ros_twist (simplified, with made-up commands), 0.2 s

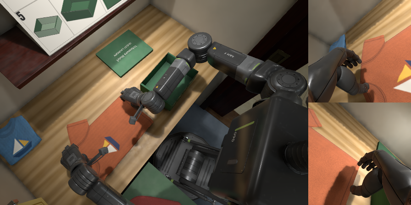R 493 -58 64, 9 -2 -100, 98 -19 9, 57, tips 15 11 124, 21 83 125, 4 83 125, -13 83 122, -28 85 109. L 563 250 64, 9 -2 -100, -97 22 -9, 57, tips 15 -10 124, 21 -83 125, 4 -83 125, -13 -84 122, -27 -86 109. Base. Camera 296 172 857, 11 -34 -93, -89 -45 6

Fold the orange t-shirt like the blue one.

right_twist: {linear: {x: 0.070, y: -0.013, z: -0.077}, angular: {x: 0.08, y: 0.24, z: -0.01}}
right_gripper: {position: 0.057}
right_thumb: {thumb_x: 0.000, thumb_y: 0.000, thumb_z: 0.000}
right_index: {index_x: 0.000, index_y: 0.000, index_z: 0.000}
right_middle: {middle_x: 0.000, middle_y: 0.000, middle_z: 0.000}
right_ring: {ring_x: 0.000, ring_y: 0.000, ring_z: 0.000}
right_little: {little_x: 0.000, little_y: 0.000, little_z: 0.000}
left_twist: {linear: {x: 0.066, y: -0.014, z: -0.074}, angular: {x: 0.07, y: 0.26, z: 0.01}}
left_gripper: {position: 0.057}
left_thumb: {thumb_x: 0.000, thumb_y: 0.000, thumb_z: 0.000}
left_index: {index_x: 0.000, index_y: 0.000, index_z: 0.000}
left_middle: {middle_x: 0.000, middle_y: 0.000, middle_z: 0.000}
left_ring: {ring_x: 0.000, ring_y: 0.000, ring_z: 0.000}
left_little: {little_x: 0.000, little_y: 0.000, little_z: 0.000}
cmd_vel: {linear: {x: 0.000, y: 0.000}, angular: {z: 0.00}}
